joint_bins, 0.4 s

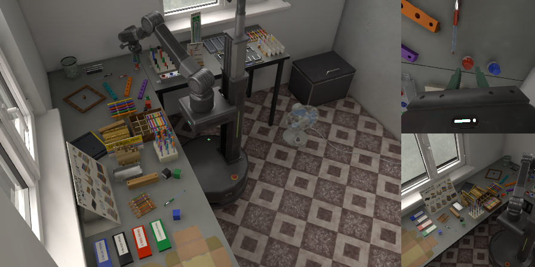R joints 67 63 54 0 64 -78, 261 -633 68, 0 0 -100, 19 -98 0, 33. Torso joints 415. Base. Camera 735 1463 1514, -28 -63 -72, -90 43 -2

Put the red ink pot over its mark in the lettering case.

127 132 130 128 122 129 76 128 128 128 128
